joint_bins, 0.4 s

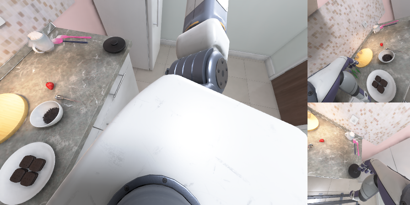R joints 136 65 -98 106 -85 99 -135, 467 -332 1253, -15 -4 -99, 98 -13 -15, 71, tips 15 5 124, 21 89 125, 4 93 125, -12 95 121, -28 95 106. L joints 119 75 -77 133 92 -86 49, 411 252 1206, 10 -2 -99, -98 20 -10, 96, tips 15 12 123, 21 -106 124, 4 -106 125, -13 -107 122, -28 -104 102. Torso joints 699. Base. Head -60 66. Camera 80 -51 1387, 20 -35 -91, -87 -50 0

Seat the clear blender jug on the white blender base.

106 145 107 154 105 122 136 137 129 135 128 128 122 128 128 124 128 128 119 128 129 118 130 128 128 128 128 128 128 128 255 128 128 128 128 128 128 128 128 128 128 128 128 128 128 128 128 128 128 128 128 128
